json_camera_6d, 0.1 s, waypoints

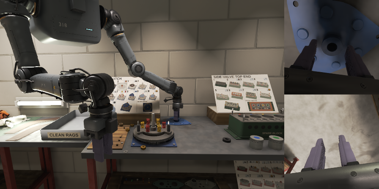R -117 181 473, 2 98 18, 42 -17 89, 31. L 268 177 1202, 2 98 18, 39 -17 90, 59. Base. Camera 419, -2 -98 -18
{"right": {"position": [-0.117, 0.181, 0.473], "rotation": [-0.907, -0.063, 0.416, 0.420, -0.172, 0.891], "gripper": 0.031}, "left": {"position": [0.268, 0.177, 1.202], "rotation": [-0.920, -0.051, 0.389, 0.391, -0.170, 0.904], "gripper": 0.059}, "base": [0.000, 0.000, 0.000]}

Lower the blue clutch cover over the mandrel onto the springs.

{"right": {"position": [-0.118, 0.181, 0.472], "rotation": [-0.907, -0.057, 0.418, 0.421, -0.168, 0.891], "gripper": 0.031}, "left": {"position": [0.267, 0.191, 1.206], "rotation": [-0.920, -0.052, 0.388, 0.391, -0.171, 0.904], "gripper": 0.059}, "base": [0.000, 0.000, 0.001]}
